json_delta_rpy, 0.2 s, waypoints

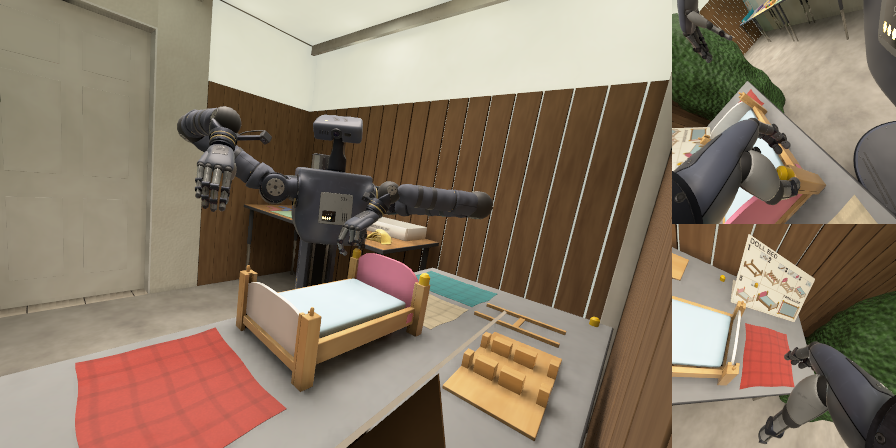R 443 -360 293, 0 0 -100, 100 0 0, 96, tips 15 -12 123, 21 106 124, 4 106 125, -13 107 122, -28 104 102. L 299 22 160, 1 1 -100, -25 97 0, 44, tips 15 -17 124, 24 -76 125, 6 -76 125, -10 -40 66, -22 -39 59. Base. Camera 1195 -282 390, -95 26 -16, 24 96 13

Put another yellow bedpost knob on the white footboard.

{"right": {"position": {"x": -0.1, "y": 0.2, "z": -0.3}}, "left": {"position": {"x": 4.8, "y": 19.4, "z": 60.0}, "rotation": {"roll": -0.2, "pitch": 0.2, "yaw": 0.0}, "grip": 0.46, "thumb": {"thumb_x": -0.2, "thumb_y": 0.5, "thumb_z": 0.6}, "index": {"index_x": -0.5, "index_y": 1.2, "index_z": -0.3}, "middle": {"middle_x": 0.0, "middle_y": -0.1, "middle_z": 0.0}, "ring": {"ring_x": 0.0, "ring_y": 0.4, "ring_z": -0.6}, "little": {"little_x": 0.1, "little_y": 0.0, "little_z": 0.1}}, "base": {"forward": 0.6, "left": 0.0, "turn_left": 0.0}}
